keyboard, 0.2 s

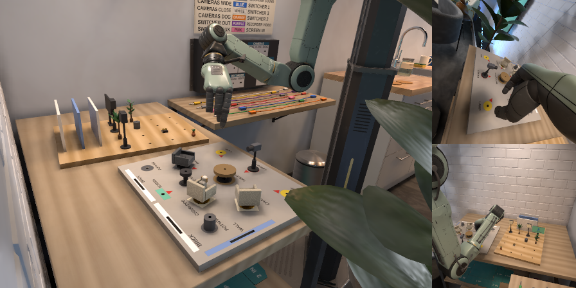R 29 276 825, 1 100 -7, 11 -7 -99, 23, tips 19 27 149, 20 85 150, 8 53 88, -13 49 79. Base. Camera 397, 2 40 92, 100 -5 0

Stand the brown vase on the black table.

> a26 f8 w32 e7 x1
